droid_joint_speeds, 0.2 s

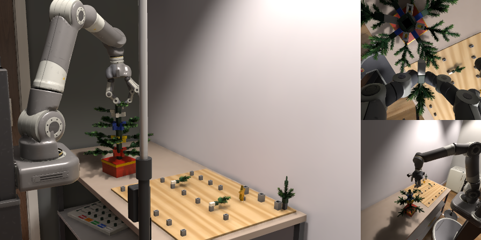R joints -26 16 19 94 -35 82 48, 477 335 1119, 10 -5 -99, 91 -39 11, 5, tips 0 -15 175, 30 95 176, 0 14 177, -30 96 176. Torso joints 738. Base. Camera -204 -1408 1436, 48 85 -21, 87 -49 1

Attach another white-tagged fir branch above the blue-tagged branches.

[-0.28, 0.14, -0.01, -0.17, -0.12, 0.14, 0.73, 1.00, 0.000, 0.000, 0.000, 0.000, 0.000, 0.000, 0.000, 0.000, 0.000, 0.000, 0.000, 0.000, 0.000, 0.000, 0.000, 0.00]
